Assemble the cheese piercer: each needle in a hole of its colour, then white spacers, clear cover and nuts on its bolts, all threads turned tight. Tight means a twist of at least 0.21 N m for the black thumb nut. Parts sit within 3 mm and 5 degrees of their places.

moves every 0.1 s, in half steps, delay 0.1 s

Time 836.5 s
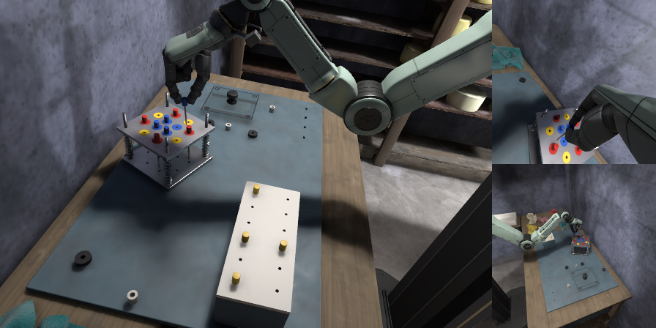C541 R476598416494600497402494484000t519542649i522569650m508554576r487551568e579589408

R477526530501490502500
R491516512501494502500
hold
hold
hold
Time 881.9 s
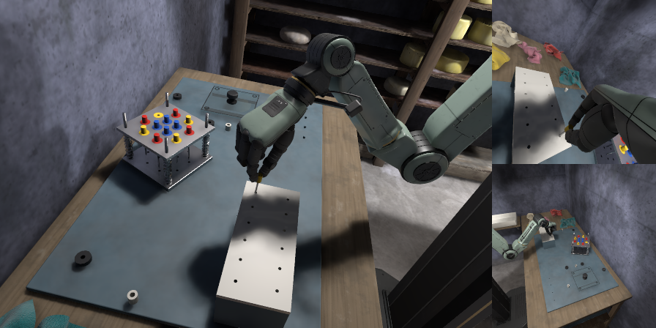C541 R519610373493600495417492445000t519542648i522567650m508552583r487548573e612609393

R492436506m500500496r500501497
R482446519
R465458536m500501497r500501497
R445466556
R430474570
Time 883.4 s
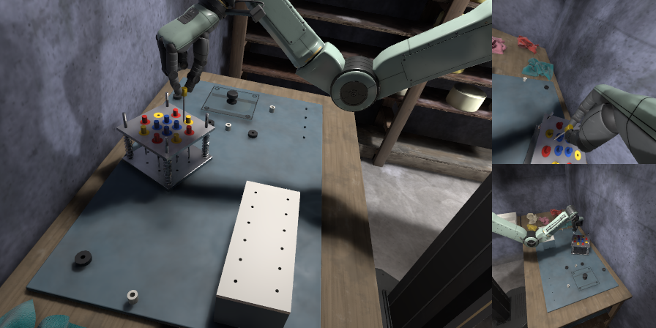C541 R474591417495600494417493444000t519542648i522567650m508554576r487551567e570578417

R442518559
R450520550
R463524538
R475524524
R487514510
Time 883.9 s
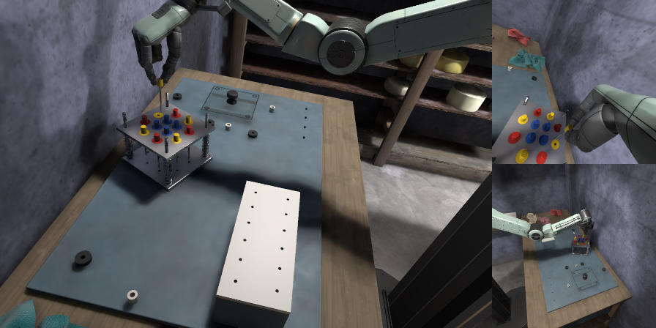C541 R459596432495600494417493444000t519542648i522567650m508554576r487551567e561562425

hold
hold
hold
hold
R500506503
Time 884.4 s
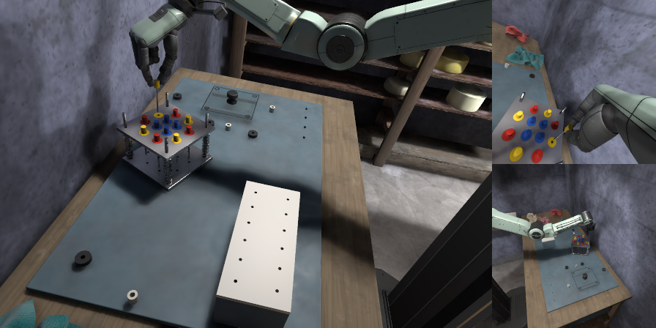C541 R458598433494600495417492445000t519542648i522567650m508554576r487551567e561561426

R500508503
R500508503
R500508500
R500508500
R500506500
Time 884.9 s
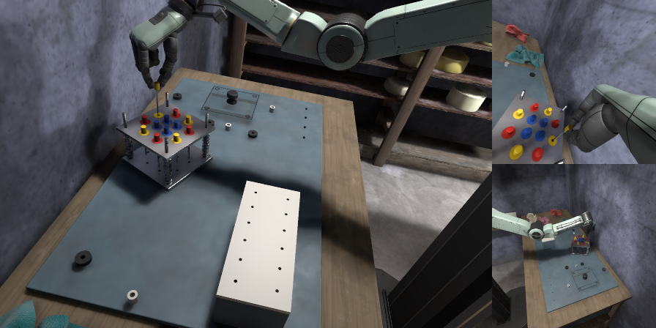C541 R457600434494600495417492445000t519542648i522567650m508554576r487551567e561561426

R500506500
R500506500
Rt503511497
hold
hold
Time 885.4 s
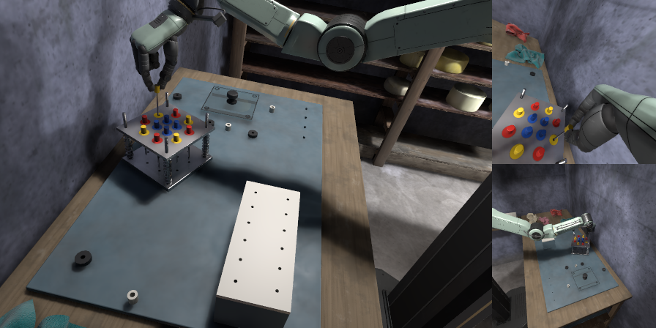C541 R457601434494600495417492445000t520542648i522567650m508554576r487551567e561561426

R499516498500500497500t502508498i501492498
R499534498t501505499i500495499m500500501r500500501
R498544497502500499500m500500503r500499503
R496546498502500499500m500499504
R499544498500500497500r500499503
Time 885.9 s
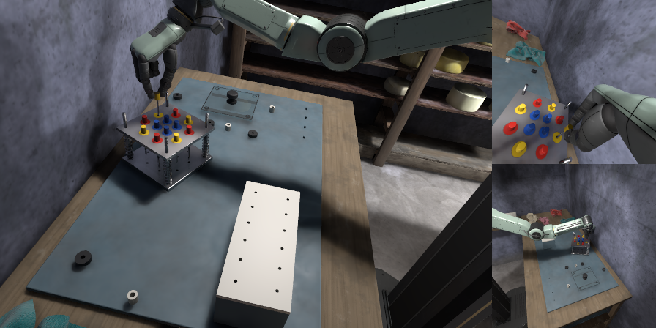C541 R457608434496600495417494445001t521541649i522568651m508554577r487551568e561561425

R500542500i501493498
R500532500502500499500t501507499
R500520500
R500510500t501507498r500500499
Rm500500499
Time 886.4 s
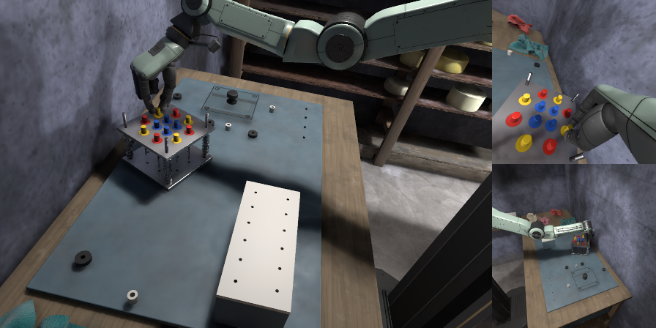C541 R457617434498600496417496444000t520541649i522568651m508553580r487550571e560560425

hold
hold
Rt500503499i500497499
Rt500500501i500501500m500500501
Rt500499500
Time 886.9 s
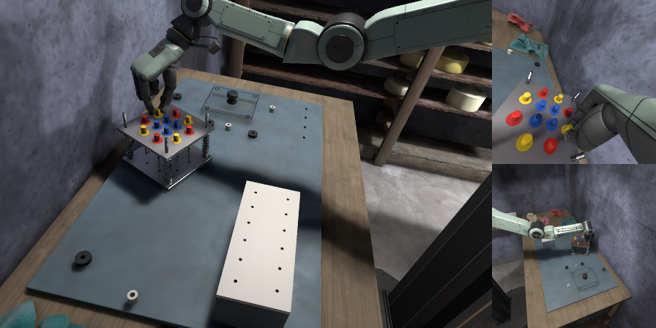C541 R457618434498600496417496444000t520541649i522568651m508553579r487550570e560561425

hold
Rt500499500i500501500
hold
Rt500495500i499505500r500500501
Rt500495499i499507499m500500503r500499505
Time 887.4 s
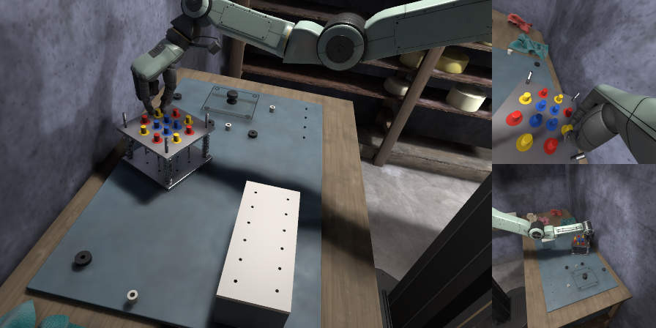C541 R457618434498600496417496444003t520539649i522570651m508553580r487550570e560561425

Rm500501504r500499506
Rt499500500m500501505r500499506
Rt500502500i500501500m500500503r500499504
Rt500502500m499500503r500500503
Rm499500503
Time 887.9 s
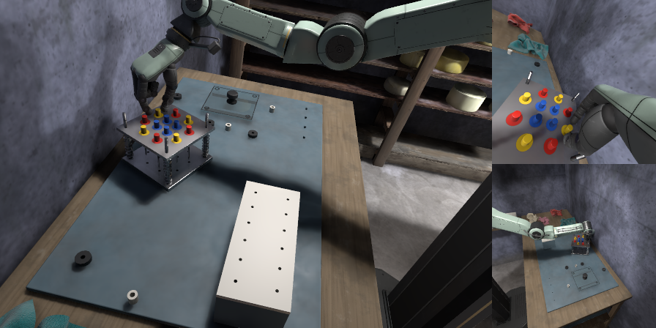C541 R457618434498600496417496444010t520535649i521577650m508553585r487548578e560561425

Rr500500501
Ri500499500m500500502
Rm500499502
R499490498
R499472498
R504460492499498498500
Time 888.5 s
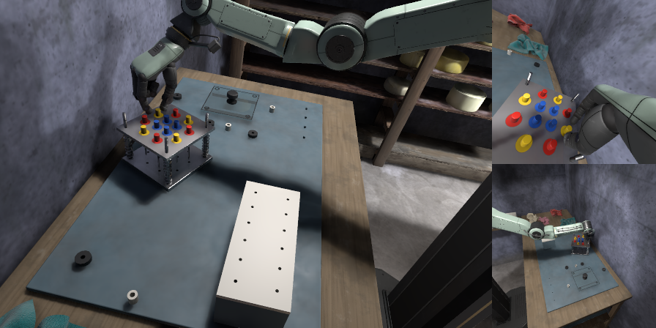C541 R457616433498600496417496444009t520536649i521576650m508552590r487548580e560561425

R511456482495494494500
R523462460489490488500
R533468438485486484500
R543480420486484481500
R548490414486484481500
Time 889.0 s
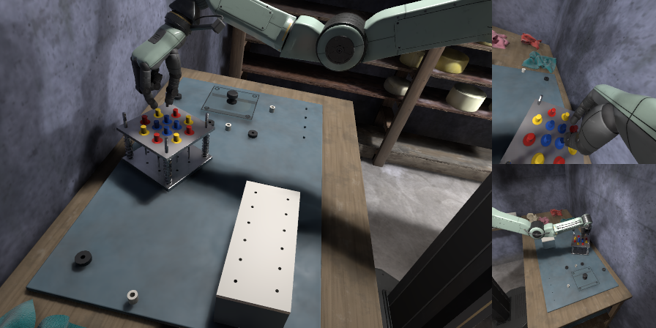C541 R463606423508599488422499438009t520536649i521576650m508552590r487548580e560560423

R551502409484484482500
R550508410484484482500
R551514412485484484500
R549518413485486484500
R549524413485486484500
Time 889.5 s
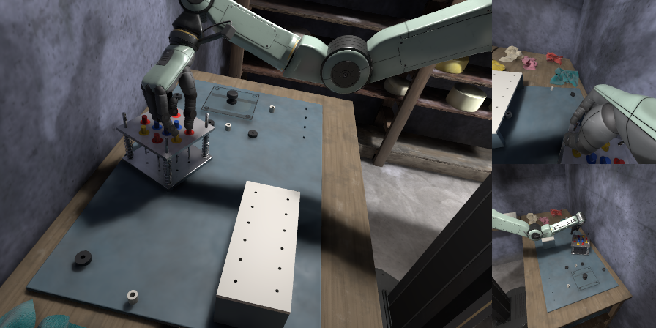C541 R478607398525594478432501427009t520536649i521576650m508552590r487548580e562569415

R549528413485486484500
R549534416487486482500
R549540418488486484500
R548546421486486485500
R547554427486488485500
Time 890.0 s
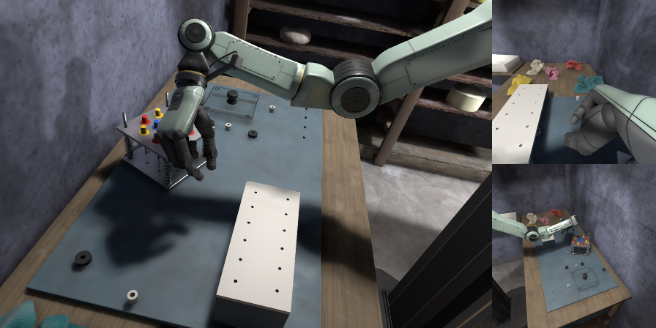C541 R493616374542586472443502418009t520536649i521576650m508552590r487548580e566577405

R543562435486488485500
R539570446488488487500
R530566460490490490500
R519554478495494494500
R508534491498498497500
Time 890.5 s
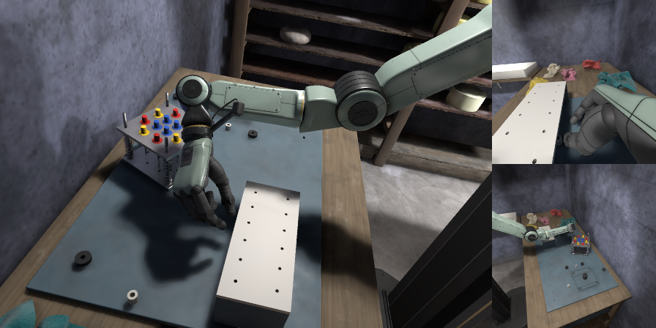C541 R504633359556577469452499412009t520536649i521576650m508552590r487548580e568580398

R503514498
hold
hold
R501500502
hold
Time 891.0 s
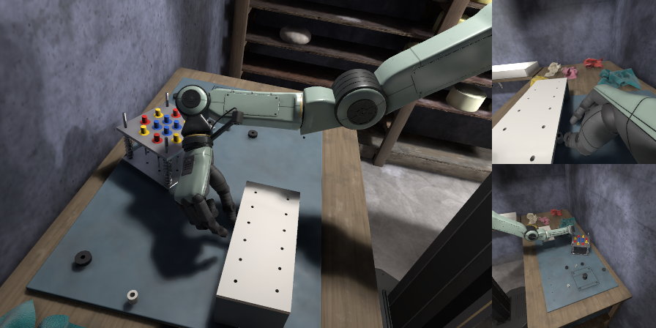C541 R505636358557576469453499412009t520536649i521576650m508552590r487548580e567579398

hold
R508512497t499496500i499504500
R517522492
R523528490t500497500
R523528490
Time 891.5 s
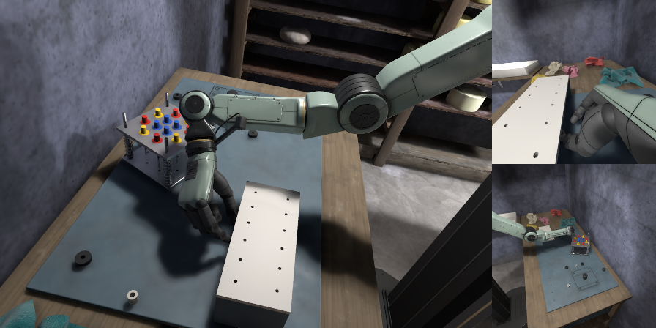C541 R507640357557576469452499412013t519533649i520579650m508552590r487548580e569582398

R521528492
R517524492
R514518495
R509512496
R506506498
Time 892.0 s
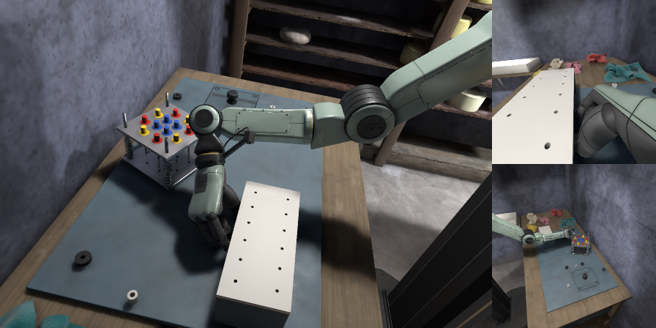C541 R512646355557576469453499412014t519533649i520579650m508552590r487548580e574587396

hold
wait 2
Rt499504500i500496500
Rt500505500i501495500
Rt500505500i501495500
Rt500505500i501495500
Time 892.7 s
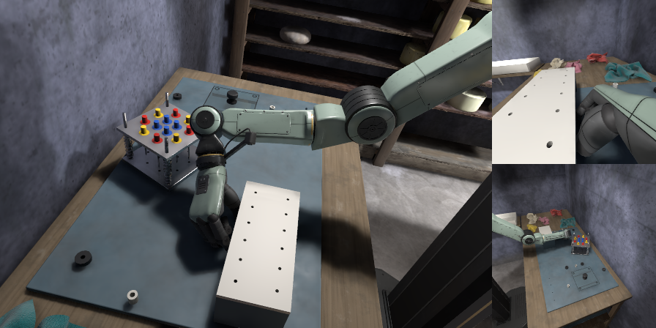C541 R513646356557576469453499412010t520535649i521576650m508552590r487548580e575587396

Rt499505500i500495500
Rt499505500i500495500
Rt499502500i500499500
Rt500506498i501496498m500500499r500500499
Rt500508497i501494497m500500496r500500496
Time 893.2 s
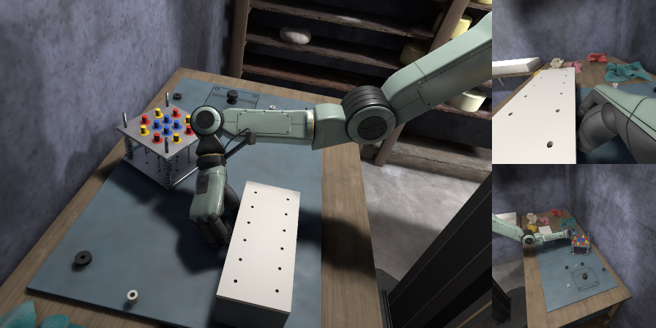C541 R513646356557576469453499412005t520538650i521571651m508552590r487548580e575587396

Ri501494498
R496494501t499507498m500500496r500500496
R485482504t499505499i500496500m500500496r500500497
R477470510m500500496r500501497
R474468512
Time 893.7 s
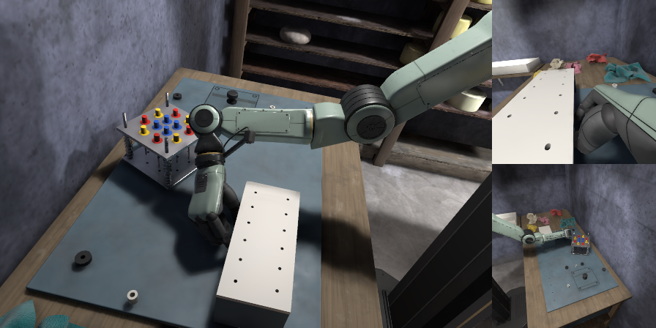C541 R511645356557576469453499412004t520539649i521571650m508553584r487548574e573586397

R476466511
R480466510500502500500
R480460520500510500500
R482448536500522500500
R482444553500530500500
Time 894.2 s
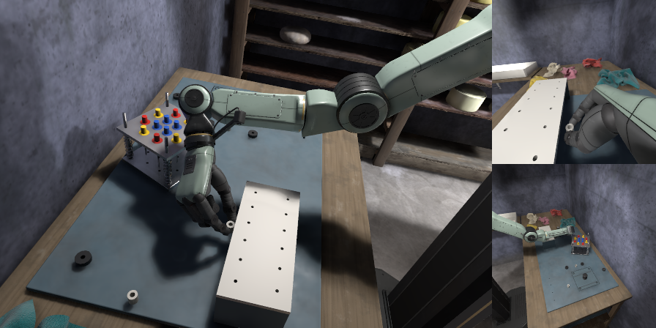C541 R505635359556576467450499414004t519539649i521571651m508553582r487549573e569582399

R483446568500534500500
R482448576499536498500
R485454579500536497500t501505499i501495498
R484458582500536497500t501506499i501494498
R484462582500536500500t502507499i501494498m500500498r500501499
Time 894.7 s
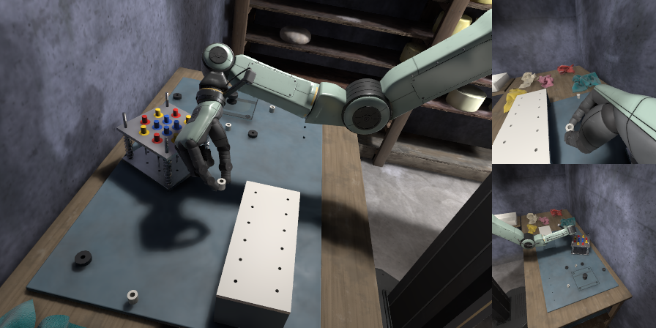C541 R499620377542576451424500434004t519539649i521571651m508553582r487549573e578588408

R487464582500536500500t502508498i501494498r500501498
R488466584500536500500t501508498m500501497r500501498
R490470583499536498500
R489474581500536497500t500507498i501493498r500500499
R489476578502536499500
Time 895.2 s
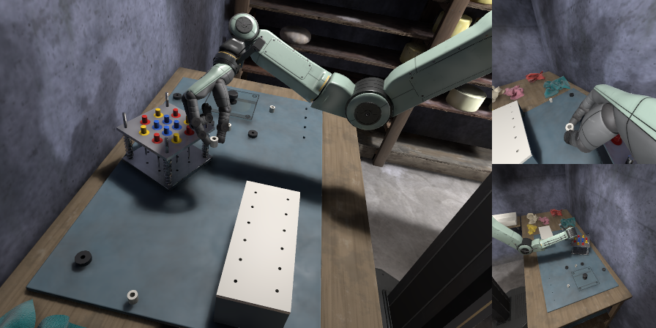C541 R494610400523576439406500465004t520539649i521571650m508554579r487551570e585591417

R491480574500536500500t501506498i501494498
R493486570500536500500t501507498i501493498
R492490566502536499500t501506498i501494498
R494498552502532499500t501507498
R497508532500528500500t501506499
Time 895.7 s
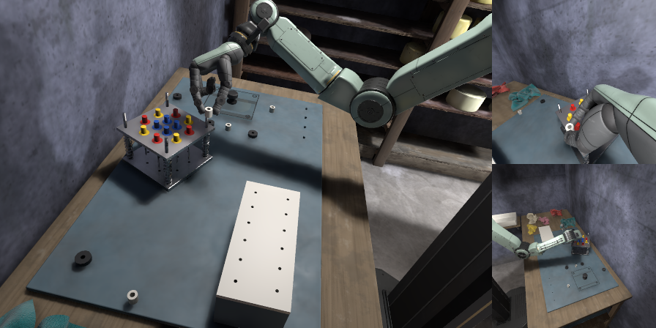C541 R490605421501576435400501500004t520539649i522571650m508554579r487550570e590593422

R499510518501520502500t501507498
Ri501493498
R500500500t500505499i500495499
Ri500496499m500499502r500500501
Rr500499502
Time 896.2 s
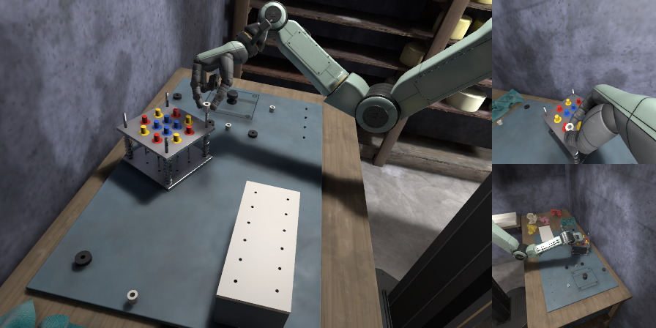C541 R489606426491576436401500514004t520539649i521571650m508554579r487551570e594596421

R500502500m500499503
R497506500500500497500r500500502
R497508500
R500508500
R500510500
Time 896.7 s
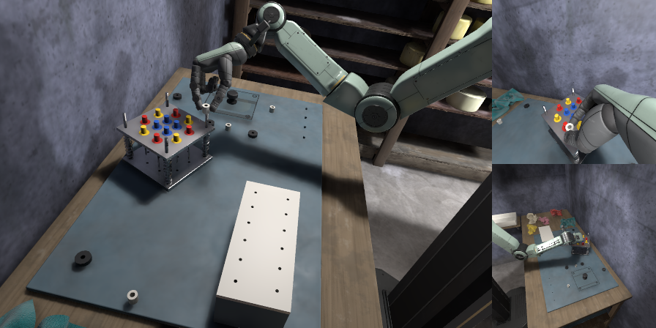C541 R489607426492577436401502514004t520539649i521571650m508552582r487550573e594596421

R500508500
R500506500
R500508500
R500510500
Ri501494499
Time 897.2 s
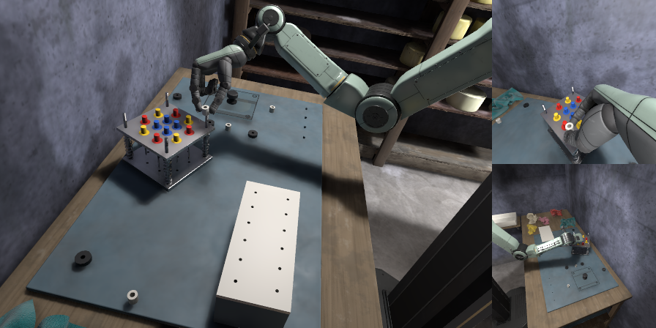C541 R489609426492577436401501514003t521539649i521571650m508552582r487550573e594596421

Rt499505498i501493498m500500499r500500499
R502504499t499506499i501492498m500501498r500500498
Rm500501497
R502500499t499506499r500501498
R502494499
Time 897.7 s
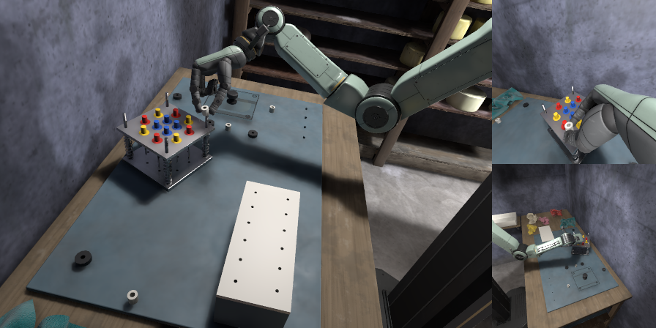C541 R489609426492577436401501514003t521539649i521571650m508553580r487550571e594596421

R502488499m500500499
R500484500t500505498i501495498
R500488500i501496499m500499501r500499501
R500494500m500499502r500499502
Rm500500503
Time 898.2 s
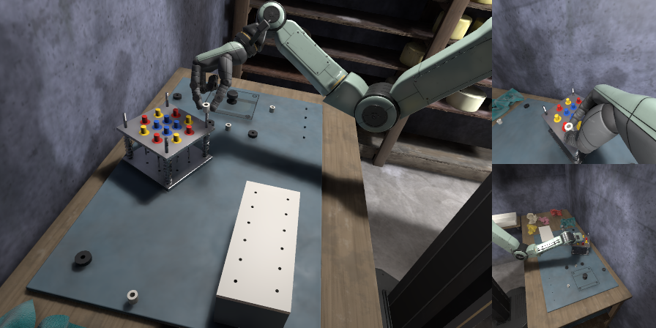C541 R489607426492577436401502514004t520539649i522570650m508553579r487551570e593596421

Rt500504499m500500502r500499502
hold
R500502500
R501506502
R501510502500500503500
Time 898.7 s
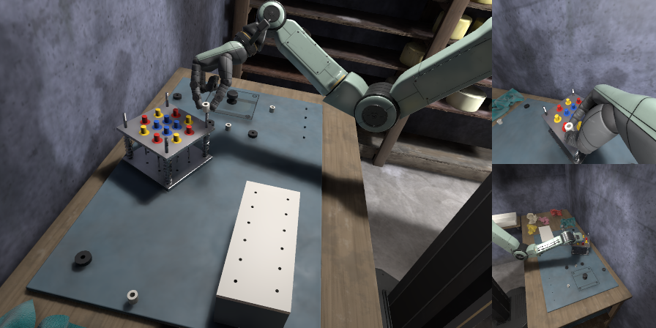C541 R489607426492577436401502514004t519539649i522571651m508553581r487549573e593596421

R501512502
R500510500500500500500
R500508500
R500508500
R502508499
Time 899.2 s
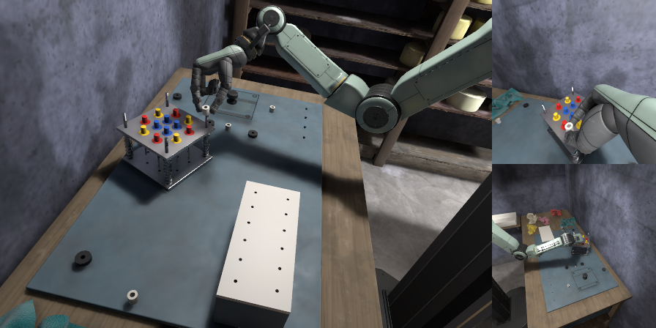C541 R489609426491576436401501514004t520539649i522571651m508553581r487549573e594596421

hold
R499502498
Rt502505499m500500501
hold
hold
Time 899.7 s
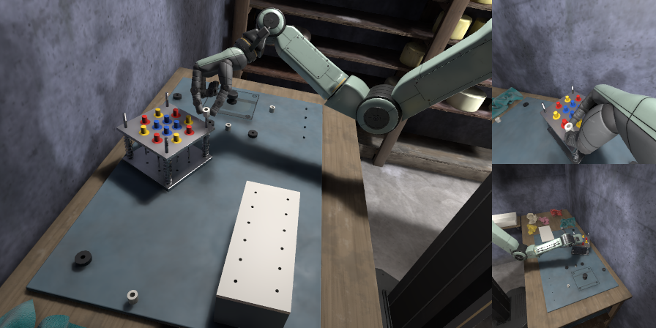C541 R489610426492576436401501514004t520539649i522571651m508553582r487549573e595597421

R500514500
R500526500
R499534498
R499534498
R499526498
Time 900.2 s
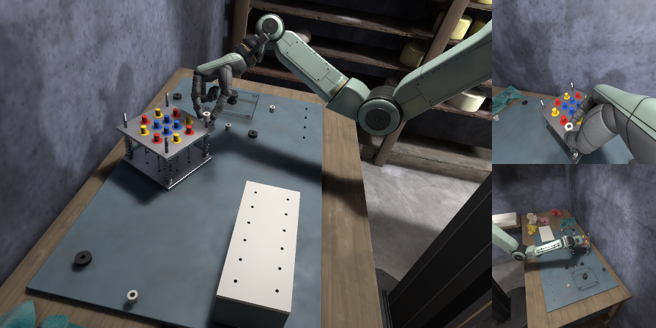C541 R489615426492576436401501514004t521538649i522570650m508553582r487549573e596597420

R499520498
hold
Rt499503499
hold
hold
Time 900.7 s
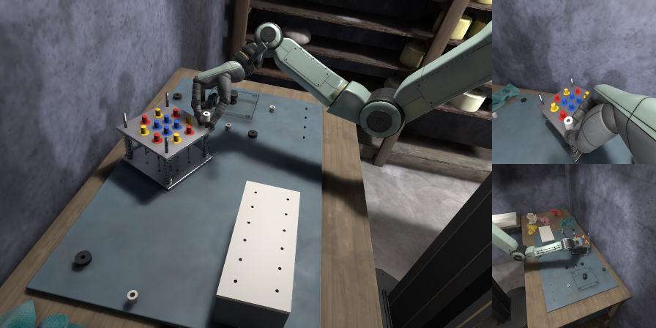C541 R489619426492576436401501514000t521541648i522567650m508553582r487549573e597598420

Rt499502500i500501500r500500501
Rt499498500i499505500m500500503r500500503
Rt499494500i498510500m500498505r500499506
Rt499493500i498511500m500499505r500499506
Rt499494501i499507501m500500503
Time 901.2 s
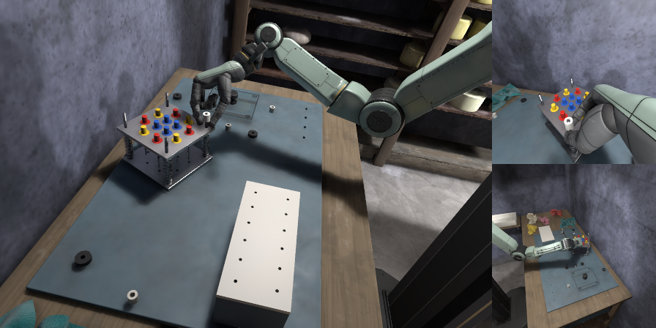C541 R489619426491576436401501514004t520539648i521572649m508552585r487549576e597598420

Rt499495501m500501502
Rt500498500
hold
Rt500501500
Ri500501500
hold
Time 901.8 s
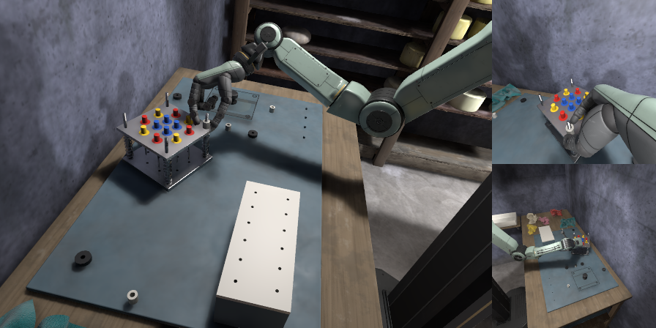C541 R489619426491576436401501514013t520533649i521578650m508552589r487548580e597598420

R500492500t500499500i499503500
R500474500
R499458498
R499454496i500500499
R494458479506498501500i500499500
R487466452513496500500
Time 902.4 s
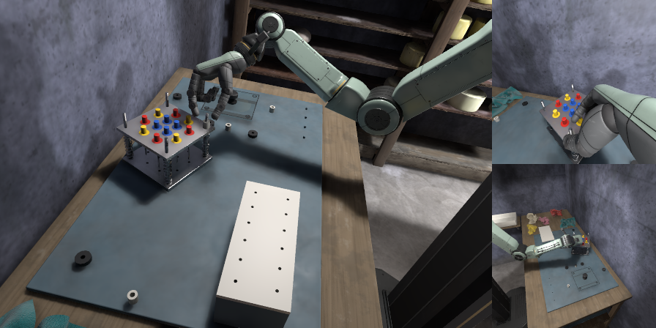C541 R489611426491577436401501514015t519532649i520580650m508552589r487548580e595597420

R481476424518496501500
R475488404521494502500
R473500395520494500500
R472506393518496501500
R473512395517496502500
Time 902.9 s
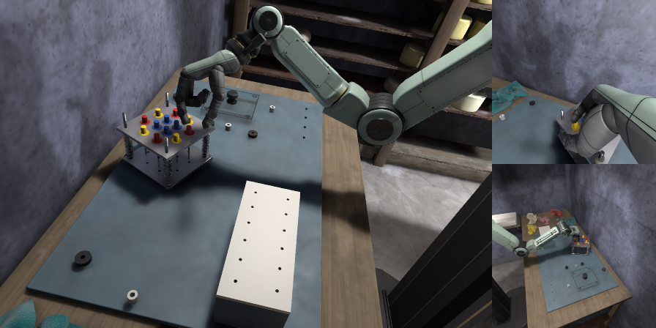C541 R484606405493586450401498510015t519532649i520580650m508552589r487548580e591598410

R475516394517496502500
R475518394517496502500
R473520395517496502500
R473522395517496502500
R475524396517496502500
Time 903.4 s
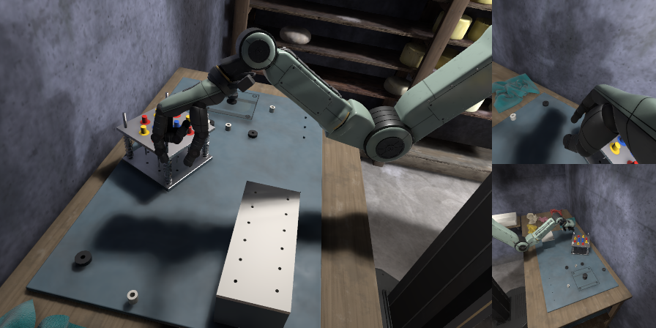C541 R477611376493593464400495505015t519532649i520580650m508552589r487548580e588598395

R475524396517496502500
R475526396517496502500
R475530396518496501500
R473530398518496501500
R475534401517496502500
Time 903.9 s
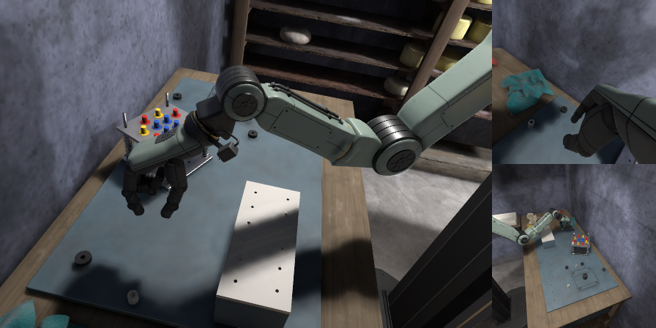C541 R470619347494598481400494500015t519532649i520580650m508552589r487548580e583593379

R476538405518496504500
R480536420518496504500
R486530445516496501500
R494522472511496502500
hold
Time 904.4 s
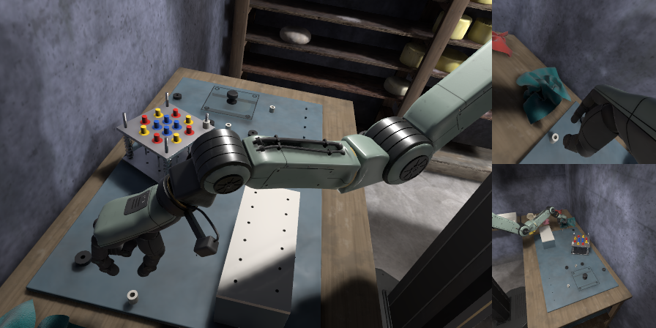C541 R464629325493600497400493495015t519532649i520580650m508552589r487548580e577585365

hold
hold
R500500500
R499510498
R500526500
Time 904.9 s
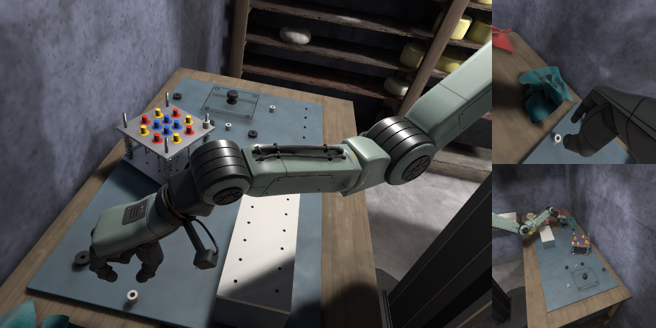C541 R464630324492600499401492493015t519532649i520580650m508552589r487548580e577585364

R501538502
R501546502
R501544502
R502538499
R500530500
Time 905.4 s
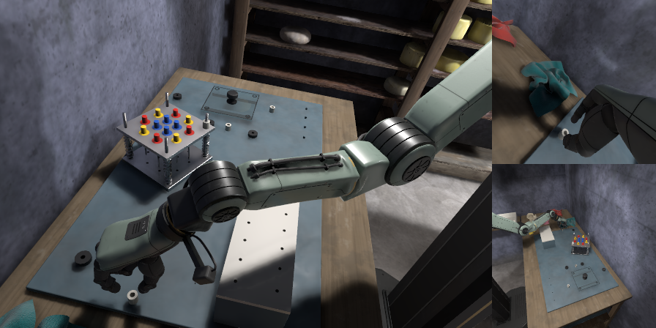C541 R464640324492600499401492493015t519532649i520580650m508552589r487548580e578585364

R500522500
R501514502
hold
R500500500
hold
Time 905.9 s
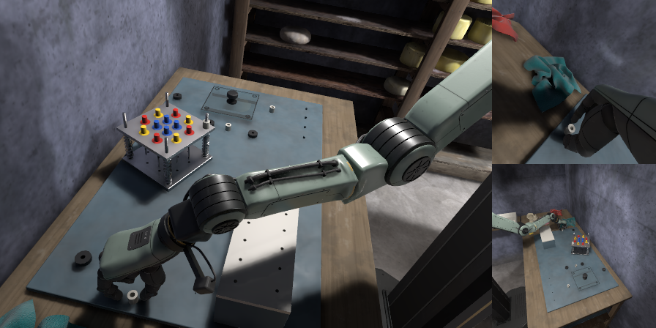C541 R464645324492600499401492493015t519532649i520580650m508552589r487548580e578585364

hold
Rt500504500i501496500
Rt500505500i501494500
Rt500505500i501494500
Rt500505500i500494500
Rt500505500i500494500
Rt500505500i501494500
